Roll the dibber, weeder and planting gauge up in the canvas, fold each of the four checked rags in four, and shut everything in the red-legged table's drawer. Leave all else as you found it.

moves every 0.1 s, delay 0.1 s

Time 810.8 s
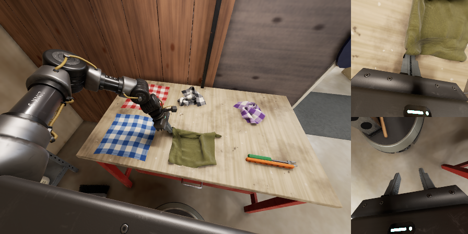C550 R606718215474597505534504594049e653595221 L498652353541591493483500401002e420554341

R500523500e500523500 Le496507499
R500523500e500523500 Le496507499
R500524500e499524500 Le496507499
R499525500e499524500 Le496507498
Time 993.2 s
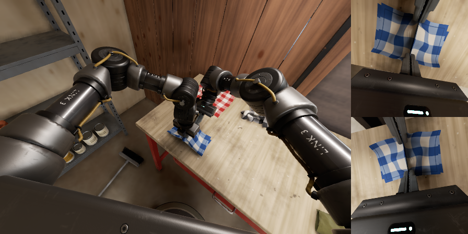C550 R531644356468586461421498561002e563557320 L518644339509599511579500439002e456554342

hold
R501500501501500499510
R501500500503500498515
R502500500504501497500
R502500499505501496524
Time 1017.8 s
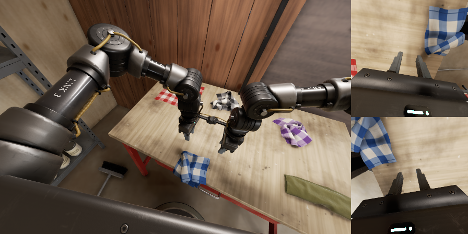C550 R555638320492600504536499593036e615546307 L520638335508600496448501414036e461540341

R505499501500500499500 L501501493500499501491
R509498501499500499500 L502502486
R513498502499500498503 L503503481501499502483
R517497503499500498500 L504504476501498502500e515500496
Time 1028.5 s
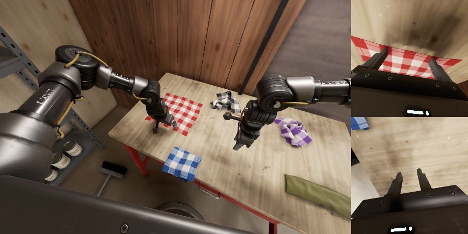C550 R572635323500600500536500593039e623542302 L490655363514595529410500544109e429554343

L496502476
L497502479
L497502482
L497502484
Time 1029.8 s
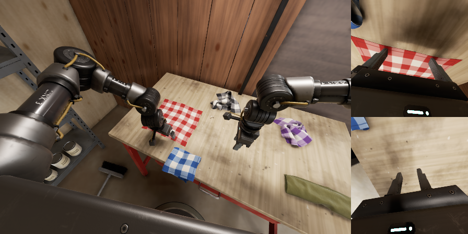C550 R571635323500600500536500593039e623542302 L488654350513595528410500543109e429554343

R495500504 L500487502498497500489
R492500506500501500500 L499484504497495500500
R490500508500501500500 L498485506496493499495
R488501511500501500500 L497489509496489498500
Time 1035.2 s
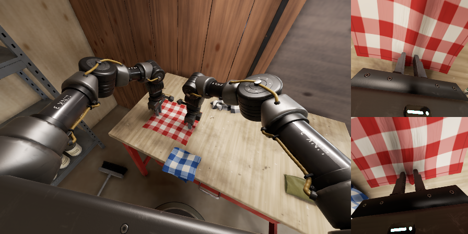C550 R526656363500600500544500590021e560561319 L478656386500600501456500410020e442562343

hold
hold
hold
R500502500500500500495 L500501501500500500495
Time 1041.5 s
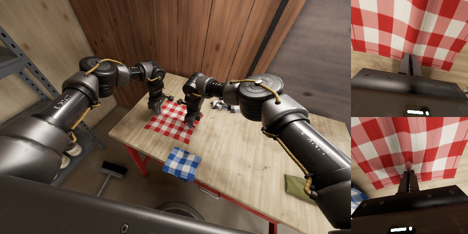C550 R525656363500600500544500590004e560561319 L478655386500600500456500410014e442561343

L500495501
L501498501500499500510
L501499501
L501500501500500500510
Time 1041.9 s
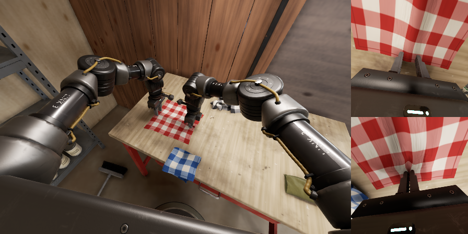C550 R526656363500600500544500590004e560561319 L478654387500600500456500410035e442560343

hold
hold
L500502500
L500504500
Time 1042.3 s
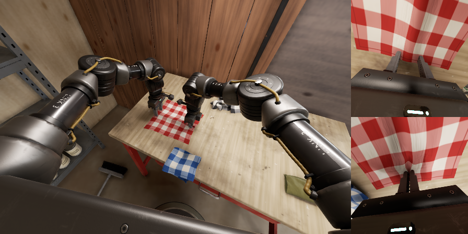C550 R525656363500600500544500590004e560561319 L478654387500600500456500410045e442560343

L500504500
L500503500
L500504500
L500505500
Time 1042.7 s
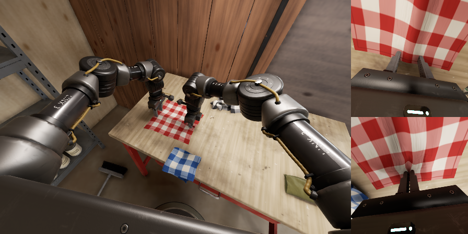C550 R525656363500600500544500590004e560561319 L478655387500600500456500410045e443561343

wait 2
L500502501500500500496
hold
L500502500500500500496
hold
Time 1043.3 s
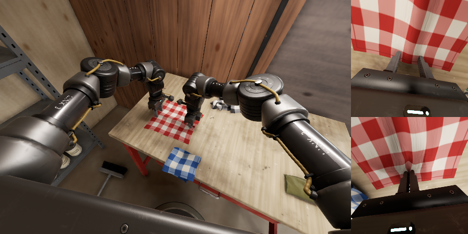C550 R525656363500600500544500590004e560561319 L478656387500600500456500410045e443562343

hold
hold
L501502501500500500495
hold
L500502500
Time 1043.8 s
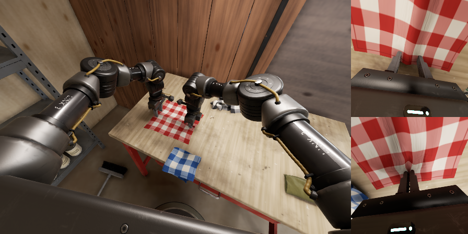C550 R526656363500600500544500590004e560561319 L478656387500600500456500410041e443562343

L500502500
hold
L500502500500500500495
hold
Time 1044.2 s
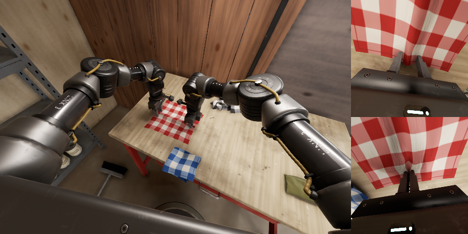C550 R525656363500600500544500590004e560561319 L478656387500600500456500410031e443562343

hold
L500502500500500500495
hold
hold
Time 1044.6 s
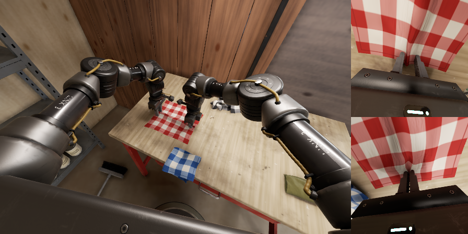C550 R525656363500600500544500590004e560561319 L478656387500600500456500410026e443562343

L500502500500500500496
hold
hold
L500502500500500500495
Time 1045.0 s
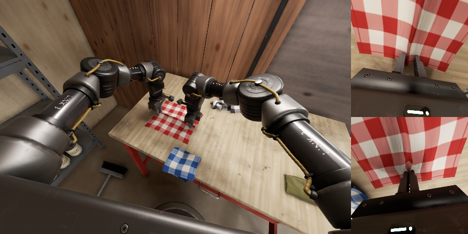C550 R525656363500600500544500590004e560561319 L478656387500600500456500410023e443562343

hold
hold
L500502501499500500495
hold
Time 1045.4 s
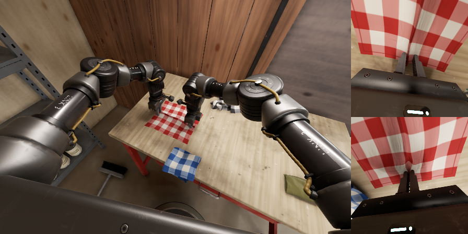C550 R525656363500600500544500590004e560561319 L478656387500600500456500410013e443562343

L500502500
hold
L500502500500500500493
L500502500500500500493
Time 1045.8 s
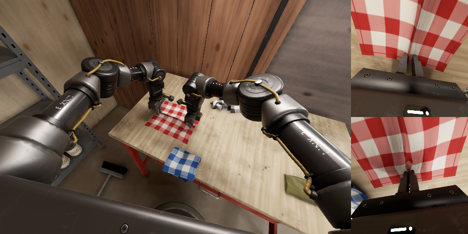C550 R525656363500600500544500590004e560561319 L478656387500600500456500410007e444562343

L500502500500500500495
hold
hold
hold
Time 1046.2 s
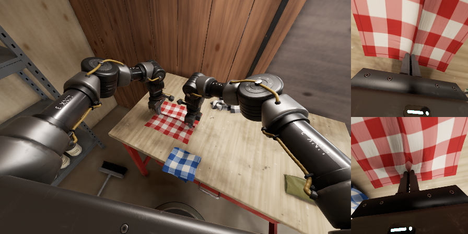C550 R525656363500600500544500590004e560561319 L478656387500600500456500410002e443562343

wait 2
R501500500 L500500500
R501498500e500494501 L501498499
R502494500 L501494499
R501490500500501500500 L501489499
R502486499 L502485499e498488501
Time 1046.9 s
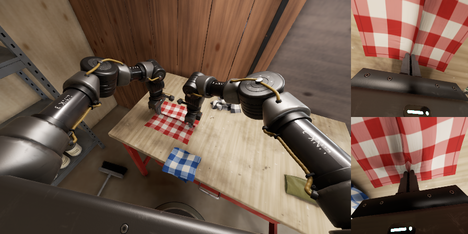C550 R526654362500600500544500590004e561558319 L478654386500600500456500410002e443560343

R503484499 L503483499e498485500
R505483499 L504483499
R507482498 L506482498500501500500
R510480497 L510480497
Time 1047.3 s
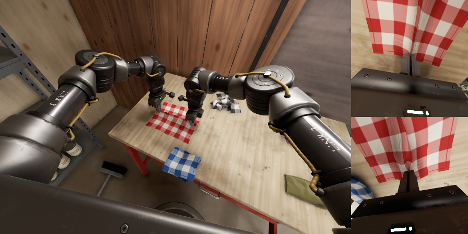C550 R527648362500600500544500590004e565553320 L479648386500600500456500410002e442555344

R513479496 L513479496
R515477496 L516478496e509483501
R517478496 L517477496e510480500
R517477496 L517476496e511480499
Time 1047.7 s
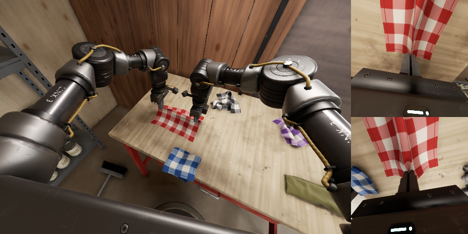C550 R533639361500600500544499590004e573547320 L485639385500600500455500411002e445548343

R517478495e519479497 L517478495e512480498
R518478495e518475496 L518479495e513480497
R519480495e519478495 L519480494e514484497
R521483495e521484495 L521482495500499500500e515487496
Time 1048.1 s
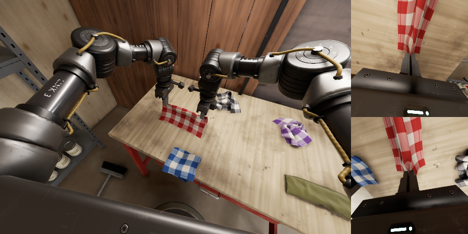C550 R540629359500600500544500590004e582537318 L492629383500600500455500411002e451540343

R523486495 L524486494e519489496
R525490494 L525490494e521489495
R526491494 L526491494e522490494
R527493494 L526492494e522494494
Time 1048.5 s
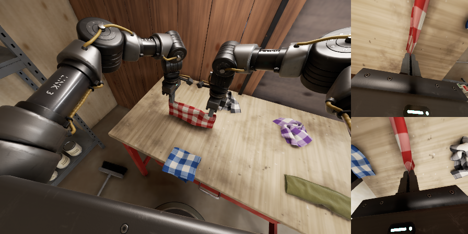C550 R550624357500600500544500590004e591533315 L502624380500600500456500410002e459536340

R526493494 L526493493e521500495
R522495495 L522495495e519500495
R517498496 L517499496
R511501496 L511502497
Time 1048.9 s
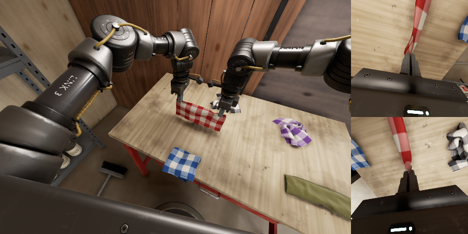C550 R559622355500600500544500590004e599532313 L511622378499600500456500410002e468536339

R506504496 L506504496
R501508495 L501507495
R498510494 L498510494500500499500
R496511492 L496511492
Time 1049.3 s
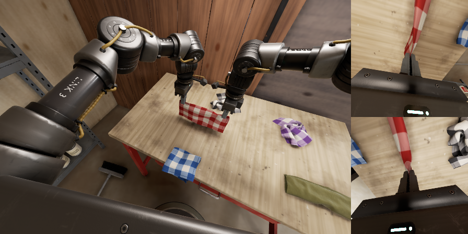C550 R562624353500600500544500590004e602533312 L514624376500600500456500410002e467537339

R495512490500499500500 L495512490
R494511488 L494511488
R493510486 L493511487
R493511486501500500500 L493511486501500500500
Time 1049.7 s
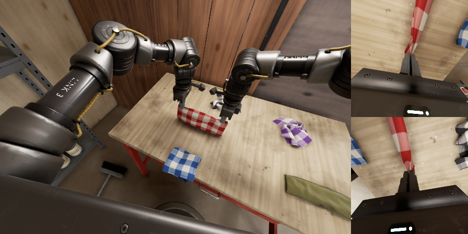C550 R560629349500600500544500590004e603536312 L512628372500600500456500410002e462539340

R493512486 L493512485502500499500
R493512486502500499500 L493512485503500498500
R493512486503500498500 L493512486503500498500
R493513485504500498500 L493513486503500498500
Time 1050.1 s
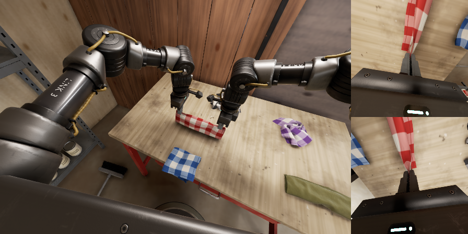C550 R557634343501600503544497590004e603540313 L509634366502600503456504410002e454542342

R493514485505500498500 L493513486504500498500
R493513486505500498500 L493513486505500498500
R493513486505500498500e493505503 L493514486505500498500
R494513487504500498500 L494514486504500498500
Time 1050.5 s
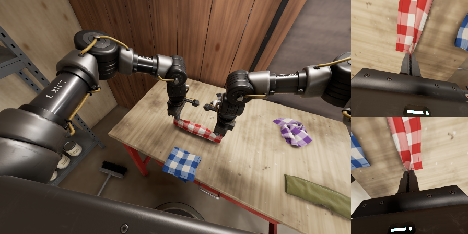C550 R554639337504599509544490589004e602543314 L506639361504599509456510411002e448546343

R494513487504500498500 L493513487504500498500
R494513488504500497500 L494513488505500498500
R494513488505500497500 L494513488505500497500
R494513488505500498500 L495513489505500497500
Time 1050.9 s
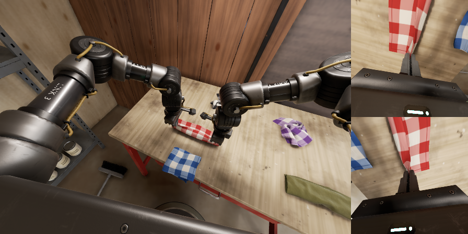C550 R551644332508598516543483589004e597546315 L503644355507598516457518412002e443549344

R494512488505500498500 L494512489504500498500
R495512489504500498500 L494512489504500498500
R495511489503500498495 L495510489
R495509490 L495509490502500499500
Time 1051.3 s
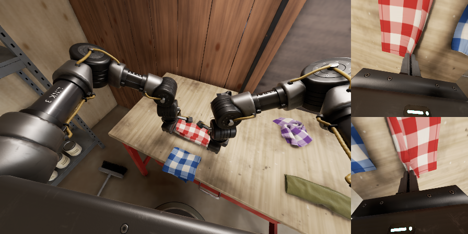C550 R549649327511597522543476587003e592551317 L501649351511597522457524413002e440554344

R495508491 L496508491
R496507492 L496507492501500500500
R497505493 L497506493
R498504495 L498504495
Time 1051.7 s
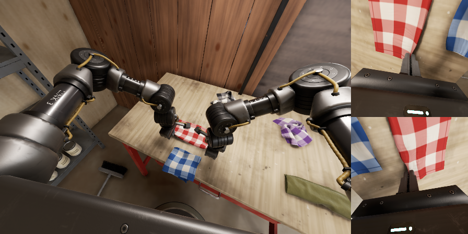C550 R547652324511597523542475587002e589554318 L499652347511597523458526413002e439556344

R499503497 L498502497
hold
R500500499
hold
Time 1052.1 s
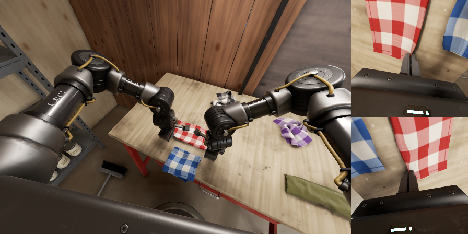C550 R547653323511597523542475587002e589554318 L499653346511597523458526413002e439557343

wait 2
L500500499
R499500499499500501510 L500500499499500501510
R499500498497500502506 L499500498497500501506
R499500497495500502513 L499499497495500502513
R499500496494500503500 L499499497494500503500
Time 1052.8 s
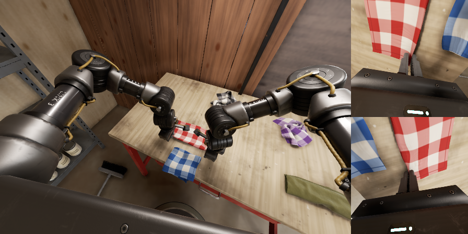C550 R547653322510597520543478588009e591554317 L498653345510597520457523413006e439556344

R498500496493500503516 L499500496493500503516
R498500496493500503500 L498500496493500503500
R498500495493500503506 L497500495493500504506
R497500494494500503500 L497500494494500503500
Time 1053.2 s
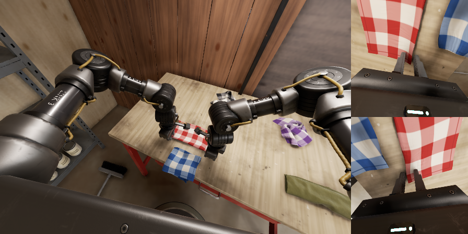C550 R546653320506599511544488589028e595555316 L498653344506599511456512411028e441556344

R496500493495500503500 L497500493495500503500
R496500492496500503500 L496500492496500502500
R496499492496500502503 L496500491496500502503
R496499491497500501500 L495499490497499502500
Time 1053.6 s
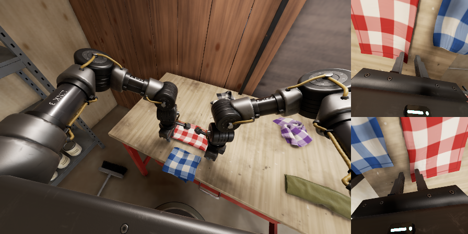C550 R544653318502600504544496590031e596555316 L496653341502600504456504410031e442556344

R495497492498499501505 L496497490498499501505
R496492495498498501500e498491501 L497492492498498501500
R498487500499496501506 L498487493498497501506
R500483505499494500500 L500483494499495500500
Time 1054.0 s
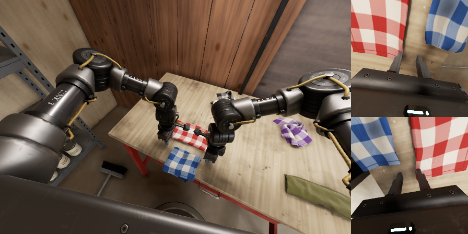C550 R543651315500600500542499591042e596552316 L495651337500600500458500409041e441554344

R501480508499493500506 L501480495500493500506
R501481512500491501500 L503482496500490500500
R501484516500488501505 L506484497500488499505
R501489519499486501500 L509489497500486499500e504491501
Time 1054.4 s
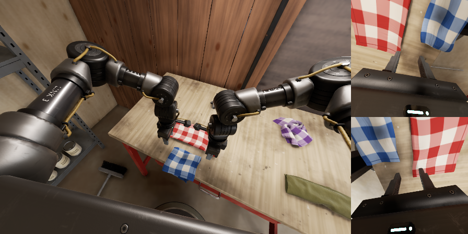C550 R543643319499600500531500595053e598546315 L496643336500600500469500405053e441550344

R500492522500484501505 L510492497500484499505e508490500
R500495523500483501500 L511495497500483499500e509493500
R500496523500483502505 L511496497500483498505e506496500
R500496524500482502500 L511496497500482498500e505501500
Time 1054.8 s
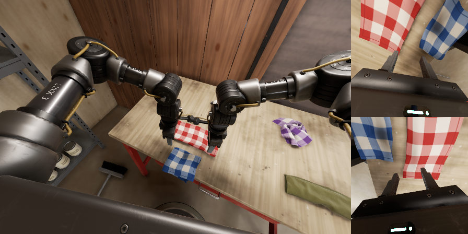C550 R543641328498600499509501600063e597543315 L500641334502600501491501400063e444547344

R500496524500482502504 L511496497500482498505e507502499
R500496524500482502500 L511496497500482498500e508500499
R500495524500482502505 L511495498500482498505e509493499
R500496523501482501500 L511496497500482498500
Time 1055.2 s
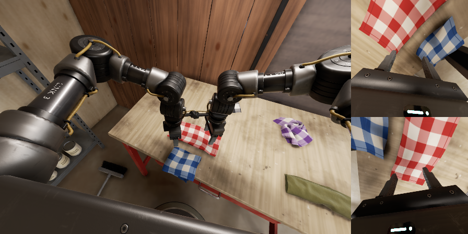C550 R543639338495600497483502599072e595541316 L504639333504600502517501401073e447546343

R499498521501483501504 L511498497500483499503
R498498519500483502500 L512499498500483499500
R497500517500483502503 L512500500500483499503
R495502514500482501500 L513502500501483499500
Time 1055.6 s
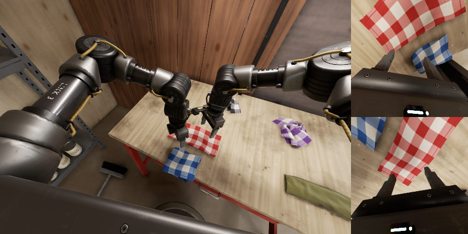C550 R543639346494600496459501591079e591541317 L509639332506600503541500409079e451548343

R493504511500482500503 L513503501501482499503
R493504509499482500500 L512505501501482499500
R493505509499482501500 L512505501501482499503
R492505509499483501500 L513506502501483499500
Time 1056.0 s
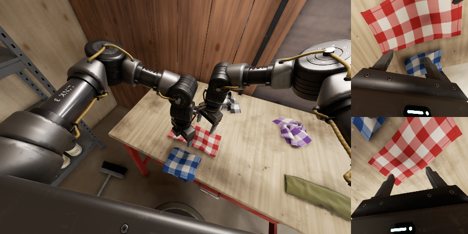C550 R540640351494600494437501578082e583541318 L514640333506600506563501422085e456551342

R493506508500483501505 L514505502501483499500
R493505508500483501500 L513505502502483499500
R493505508499483501503 L513505501502483498505e514504497
R493505507499484502500 L511505501501484498500
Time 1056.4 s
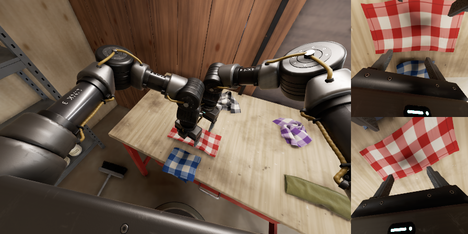C550 R537643354495599491420501560090e576543319 L520643334505599509580501440090e462553341

R494505506499487501500 L509504502501487499500
R496503505500491501500 L507503501501490499500
R497501503500494501500 L505501500500494499500
R499500501500497500500 L502500500
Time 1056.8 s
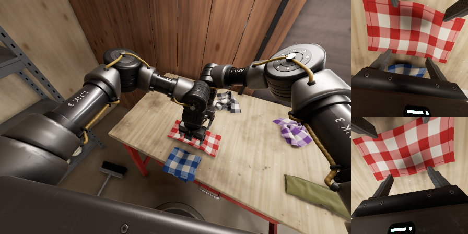C550 R535644357494599489411500545090e571544319 L523644334505599511589500455090e465554340

R500500500 L501500500
hold
hold
R500503499 L500503499
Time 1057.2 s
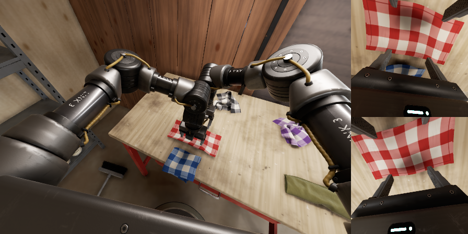C550 R535644357495599489410500544090e571544320 L524644334505599511590500456090e465555340

R500506499 L499506499
R499511499 L499511498501501500500
R499514499 L499514498501502500500
R499515499e500516502 L499515497500502501500
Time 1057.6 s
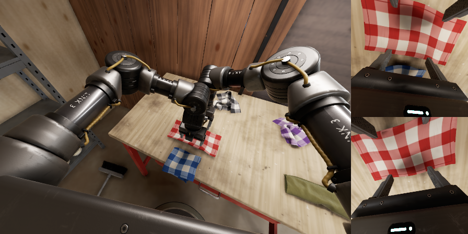C550 R535647357495599489410500544090e570547320 L523647334506599511589500455090e465558340

R500514499e501517499 L499514498500502501500
R500512499 L500512499
R500510499 L500509500
R500507499 L500507500
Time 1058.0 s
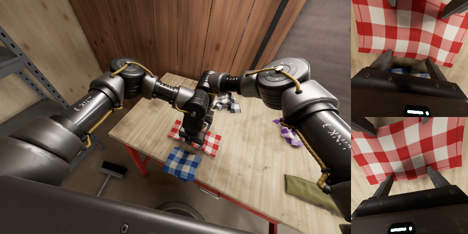C550 R534653356495599489410500544090e570552320 L523653333505599511588501453090e466561340

R500506499 L499507499
R500505500 L500505500
R500504500 L500504500
hold
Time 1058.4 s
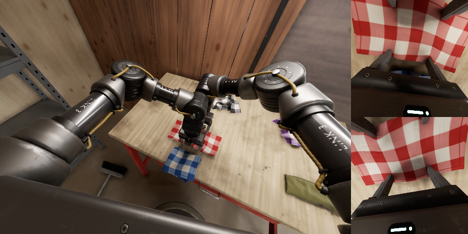C550 R535655356495599489410500544090e570553320 L523655333505599511588501453090e466563340

hold
hold
R500502500500500500496 L500501501500500500496
hold
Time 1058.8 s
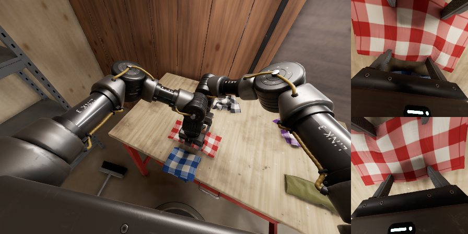C550 R535655356495599489410500544090e570554320 L523655333505599511588501453090e466563340

hold
hold
hold
hold
R501502500499500500494 L500501500500500500495
